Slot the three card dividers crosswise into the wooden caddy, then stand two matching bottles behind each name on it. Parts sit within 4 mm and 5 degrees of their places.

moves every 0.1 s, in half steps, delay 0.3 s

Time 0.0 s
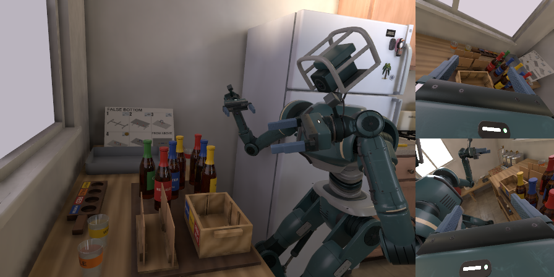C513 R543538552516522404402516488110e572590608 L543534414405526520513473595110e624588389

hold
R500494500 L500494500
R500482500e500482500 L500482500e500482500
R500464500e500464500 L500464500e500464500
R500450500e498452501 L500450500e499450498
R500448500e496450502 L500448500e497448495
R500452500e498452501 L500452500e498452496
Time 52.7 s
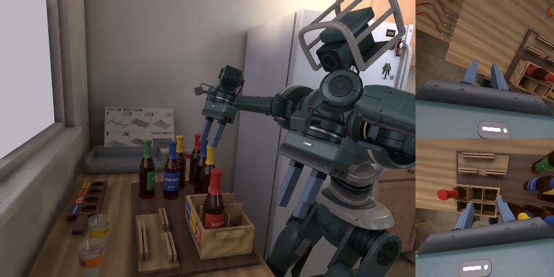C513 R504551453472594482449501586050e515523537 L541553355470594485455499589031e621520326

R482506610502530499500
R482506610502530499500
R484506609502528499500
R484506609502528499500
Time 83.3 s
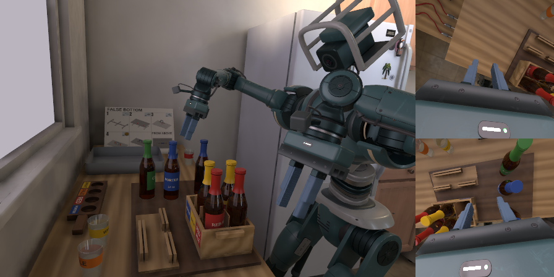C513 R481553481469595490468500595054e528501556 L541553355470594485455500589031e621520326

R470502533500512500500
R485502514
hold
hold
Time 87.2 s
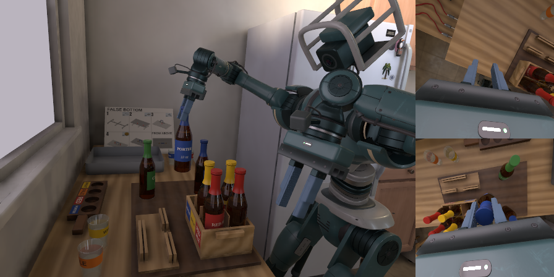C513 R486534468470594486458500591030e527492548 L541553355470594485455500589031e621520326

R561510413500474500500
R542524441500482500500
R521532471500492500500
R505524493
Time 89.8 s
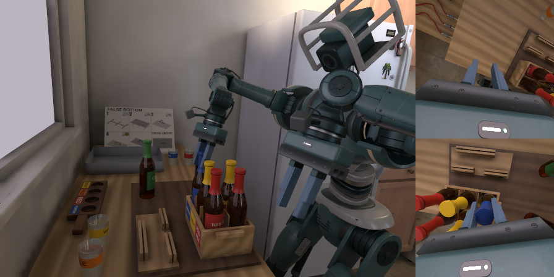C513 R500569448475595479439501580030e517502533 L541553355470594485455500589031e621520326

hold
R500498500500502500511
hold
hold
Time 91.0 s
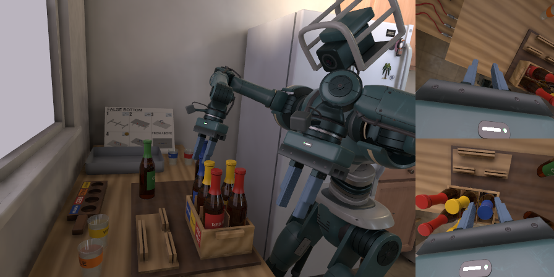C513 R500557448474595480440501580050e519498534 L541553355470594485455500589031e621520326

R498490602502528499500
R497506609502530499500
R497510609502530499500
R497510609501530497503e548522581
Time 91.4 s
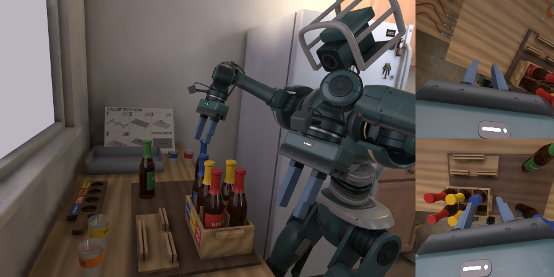C513 R500550466472595485455501589050e525495547 L541553355470594485455500589031e621520326

R497510609501530497500
R497510609502530499503
R496510606502530499500
R497508591502526499500
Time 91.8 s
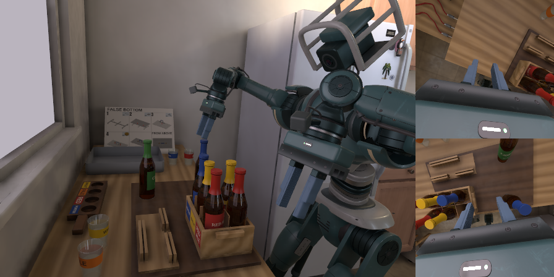C513 R500552486470595490472501596053e535500564 L541553355470594485455499589031e621520326

R499506568502520499500
R500504540502512499500
R500502518
hold
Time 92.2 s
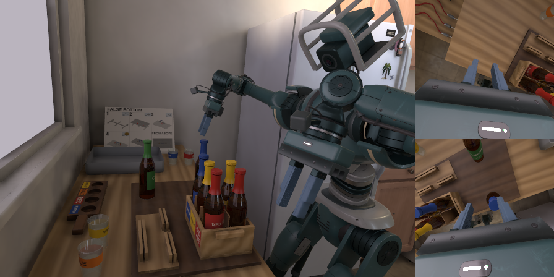C513 R499554506470595497491501600054e545508576 L541553355470594485455500589031e621520326

hold
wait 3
R500520500
R500544500500500500492
R500566500
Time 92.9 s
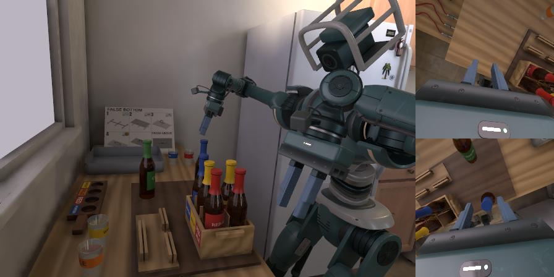C513 R499554507470595498492500600054e546509577 L541553355470594485455500589031e621520326

R500574500500500500492e498512501
R500568500
R499552498
R502528499
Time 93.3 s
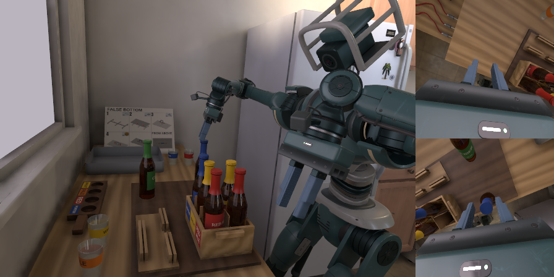C513 R499566507470595498492500600042e546512578 L541553355470594485455500589031e621520326

hold
R500500500
R500500500500500500460
R500500500500500500460
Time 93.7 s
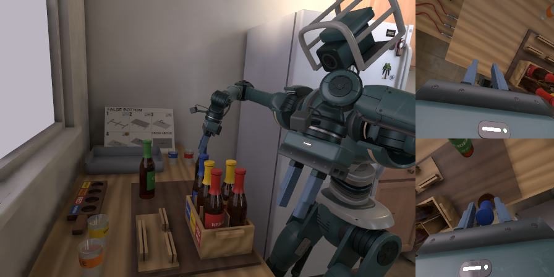C513 R499573507470595498492500600042e546513578 L541553355470594485455500589031e621520326

R500500500500500500460
R500500500500500500467
hold
hold
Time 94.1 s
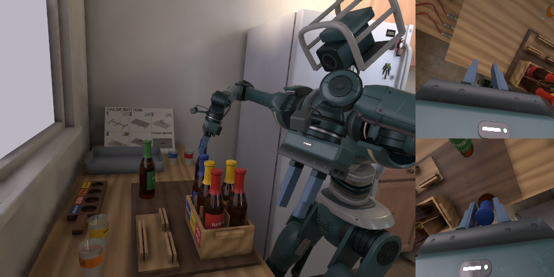C513 R499573507470595498492500600030e546513578 L541553355470594485455500589031e621520326

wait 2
R500476500
R499450498
R501416488498496501500
R509394478500492500500
R514388461501488502500e485448476
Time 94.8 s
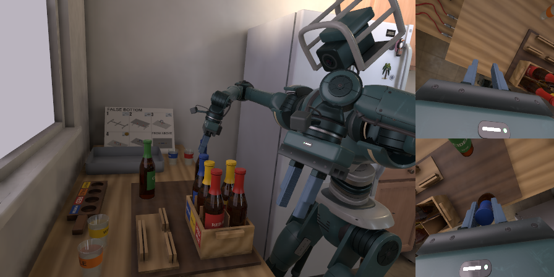C513 R499569507470595498492500600030e546513578 L541553355470594485455500589031e621520326

R518396443501482502500
R524410427498476501500
R528422414498472501500
R531442403500468500500
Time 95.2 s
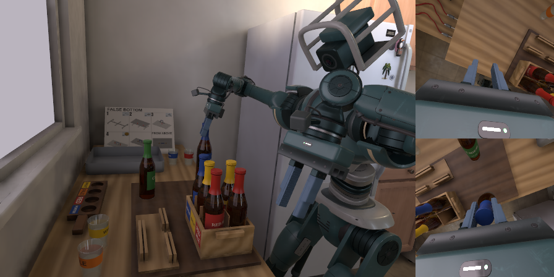C513 R501550501470595496486499599030e543503573 L541553355470594485455500589031e621520326

R533456393501464502500e463444427
R536476390500462500500e464452422
R538488389498464501500e465462419
R537500391500464500500e465474414
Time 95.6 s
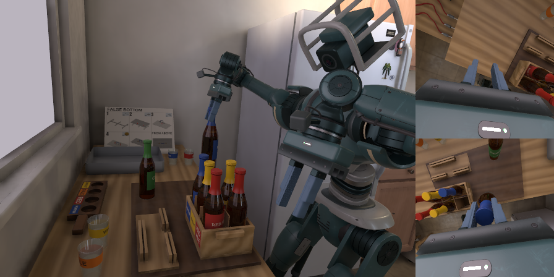C513 R507536483472595490465500594030e535492560 L541553355470594485455500589031e621520326

R533508398500466500500e469480417
R524524429500476500500
R511534465498488501500
R503526492
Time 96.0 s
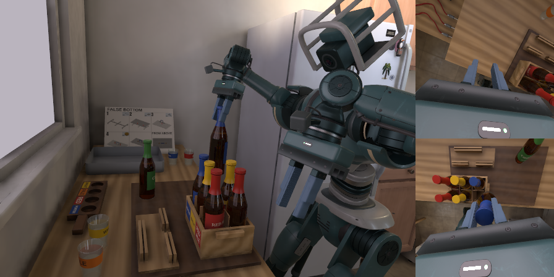C513 R514534460475595483442500581030e528486542 L541553355470594485455500589031e621520326

R500508500
hold
hold
hold
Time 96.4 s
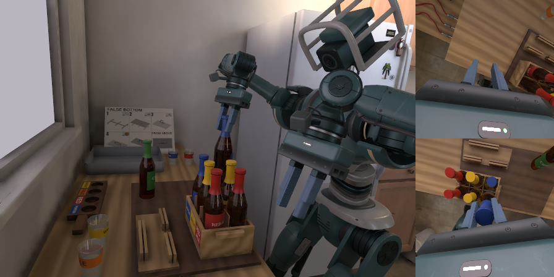C513 R516540452477595480435500576030e525487539 L541553355470594485455500589031e621520326

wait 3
R502510499
R502524499501500497500
R502538499
R500542500
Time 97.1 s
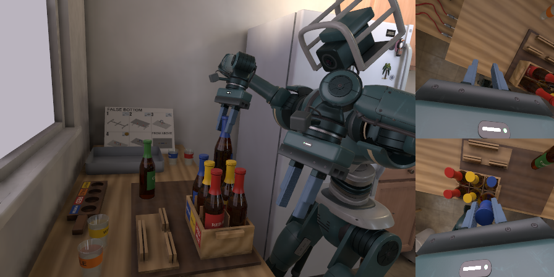C513 R516540452477595480435500576030e525487539 L541553355470594485455500589031e621520326

R501550502
R501552502
R501562502
R500568500e487522488
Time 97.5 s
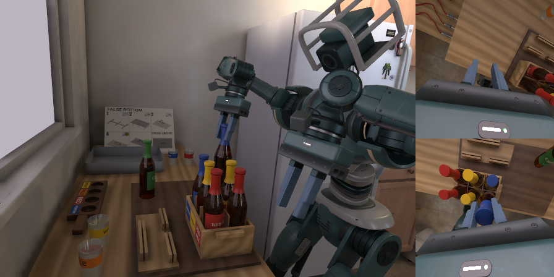C513 R516550452478595480435501576030e523491538 L541553355470594485455500589031e621520326

R502564499e487520488
R502552499e490520489
R501536502e494516492
R501522502
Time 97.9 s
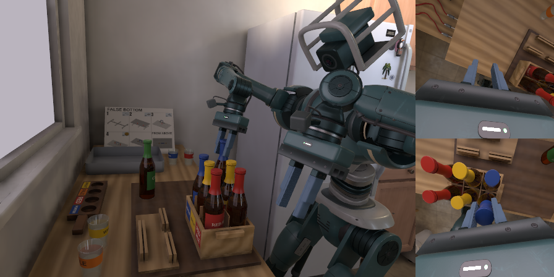C513 R516564452478595480435501576030e520496536 L541553355470594485455500589031e621520326

R501508502
hold
hold
hold
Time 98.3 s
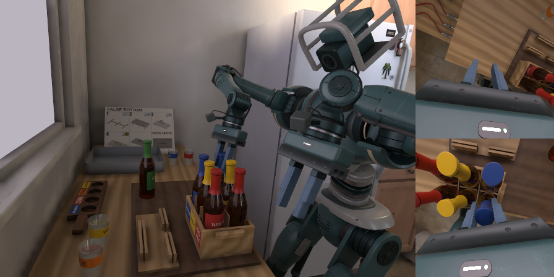C513 R516571452478596480435501576030e519499536 L541553355470594485455500589031e621520326

R500498500500500500511
hold
hold
hold
R500490500
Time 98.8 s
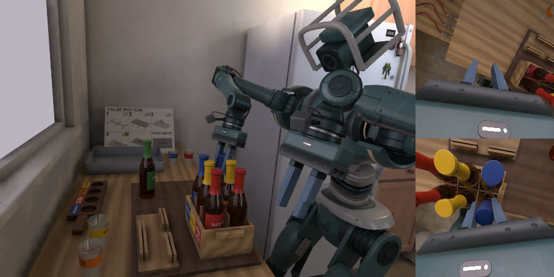C513 R516570452478595480435501576038e519499536 L541553355470594485455500589031e621520326

R502468499
R502438499500500500508
R503410501
R506394504500500500527
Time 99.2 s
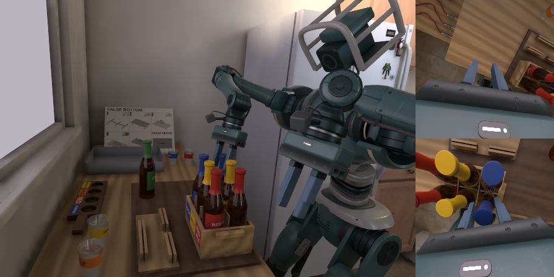C513 R516568452478596480435501576041e519498536 L541553355470594485455500589031e621520326

R516390505e528450511
R523406506500500500532e527454509
R523430506
R516460505
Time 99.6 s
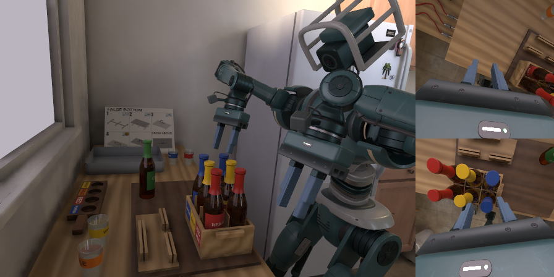C513 R517550453478595480435501576062e524489539 L541553355470594485455500589031e621520326

R505482502
hold
hold
hold
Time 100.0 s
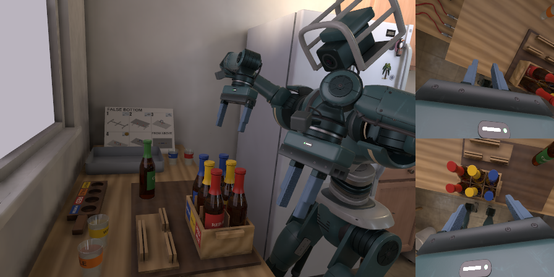C513 R521537454478595480435501576090e527485540 L541553355470594485455500589031e621520326

hold
hold
hold
hold
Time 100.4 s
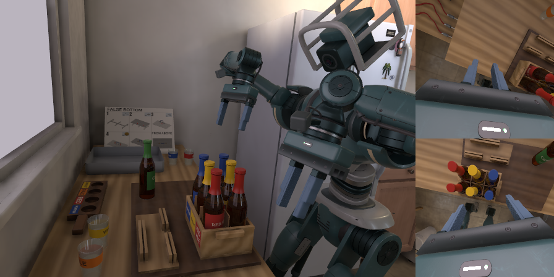C513 R521537454478595480435501576090e527485540 L541553355470594485455500589031e621520326

hold
hold
hold
hold
